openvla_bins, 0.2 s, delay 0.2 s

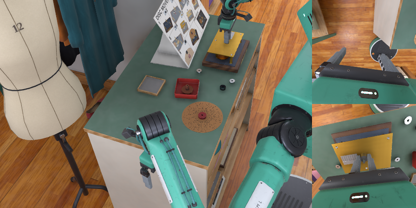R 329 -301 1748, 9 68 73, -40 70 -60, 21. L 13 201 1156, 9 67 73, 57 -64 52, 110. Base. Camera 1209, -9 -67 -73

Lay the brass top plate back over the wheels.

128 130 130 128 128 128 0 128 128 128 128 128 128 255 128 128 128
